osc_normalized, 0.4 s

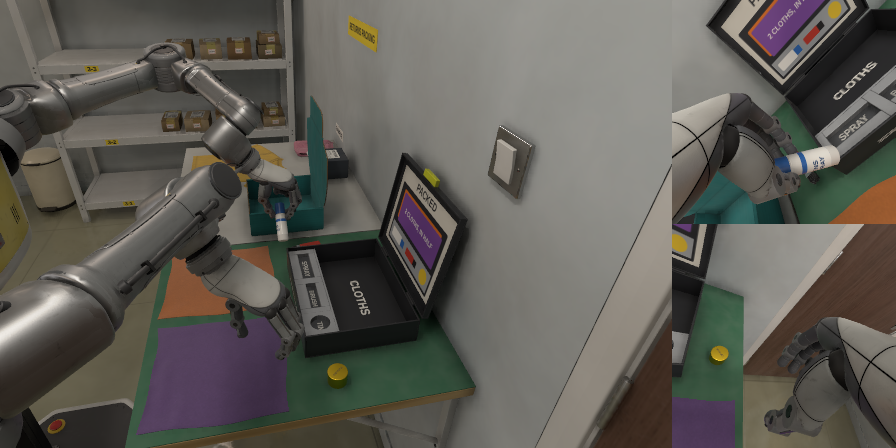R 569 -266 202, 0 0 -100, 86 -50 0, 57, tips 13 14 134, 25 87 136, 6 88 135, -11 88 131. L 644 174 156, 6 12 -99, -99 9 -5, 19, tips 15 -29 134, 26 -65 136, 6 -64 135, -11 -46 60. Base. Camera 563 -743 701, 20 82 -53, 97 -22 2

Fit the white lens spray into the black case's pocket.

[0.000, 0.002, 0.001, 0.000, 0.000, 0.000, -0.10, 0.000, 0.000, 0.000, 0.000, 0.000, 0.000, 0.000, 0.000, 0.000, 0.000, 0.000, 0.000, -0.024, -0.143, -0.068, -0.431, 0.035, 0.050, 0.91, 0.000, 0.000, 0.000, 0.000, 0.000, 0.000, 0.000, 0.000, 0.000, 0.000, 0.000, 0.000, 0.000, 0.000, 0.000]
